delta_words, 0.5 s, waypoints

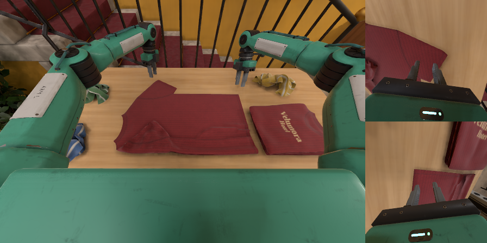R 325 468 551, 4 91 -41, 33 -40 -85, 35. L -179 468 638, -3 98 -20, 35 19 92, 35. Base. Head 0 57. Camera 1384, 0 85 53, 100 0 0

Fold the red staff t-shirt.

R right 1 down 15 near 1 tipaway 6 ccw 20 tipleft 5 L right 5 down 14 away 11 tipaway 3 cw 20 tipright 2 B500500500 E500500
